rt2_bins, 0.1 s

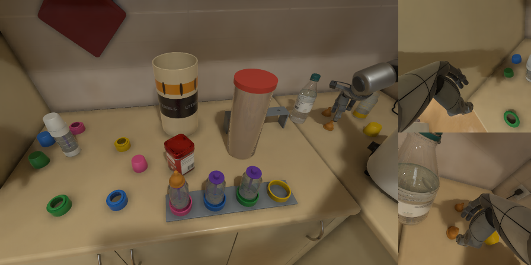R 689 -654 72, 0 0 -100, 77 -64 0, 45, tips 14 20 134, 26 82 135, 7 81 135, -10 43 72. L 430 425 283, 0 0 -100, -26 -97 0, 46, tips 13 -20 134, 26 -82 136, 7 -82 136, -11 -43 71. Base. Head -8 42. Camera 137 -12 547, 73 -10 -67, -14 -99 0

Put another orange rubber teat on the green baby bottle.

0 128 128 120 128 128 128 144 128 128 128 128 128 128 128 128 128 128 128 128 128 128 128 128 128 128 141 128 128 128 128 128 128 128 128 128 128 128 128 128 128 128 128 128
